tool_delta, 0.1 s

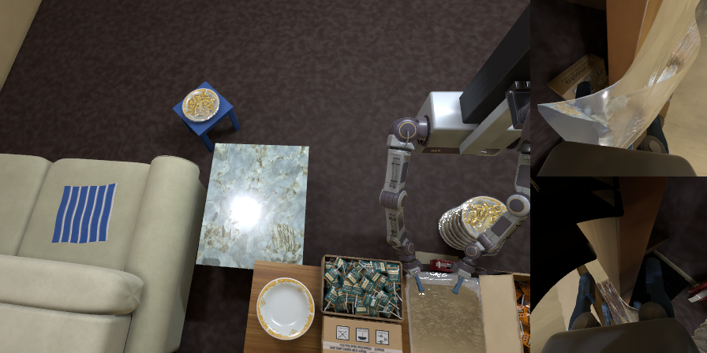R 471 1582 69, 29 50 -82, -16 87 47, 72. L 624 1582 59, -42 50 -76, -24 -87 -44, 72. Base. Camera 1987, -11 93 35, 99 12 0

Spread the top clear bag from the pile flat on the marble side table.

R495506492 L496494492 B500500500
